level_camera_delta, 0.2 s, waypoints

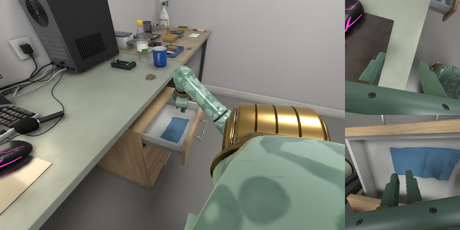R 54 454 575, 6 95 30, -21 31 -93, 13. L -314 255 77, 16 81 56, 96 0 -27, 60. Camera 1091, 0 65 76, 100 0 0

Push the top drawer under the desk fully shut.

R500499498499498498500 L500500500
